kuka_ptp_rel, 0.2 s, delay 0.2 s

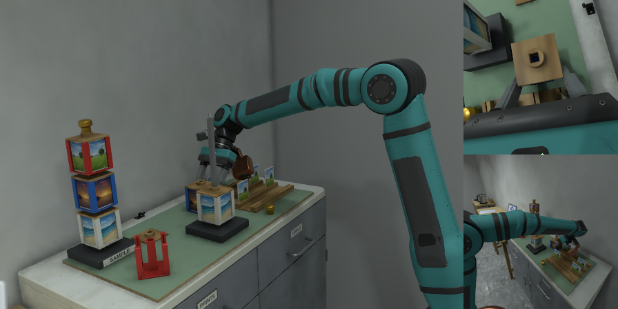R joints 29 12 96 35 79 74, 725 -229 75, 22 53 -82, 92 -39 0, 71. Camera 311 1012 520, 25 -93 -26, -97 -24 -6

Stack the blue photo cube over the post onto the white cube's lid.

PTP_REL {A1 0.04, A2 -0.74, A3 -3.16, A4 -0.35, A5 3.18, A6 2.23}
GRIP(60.5)
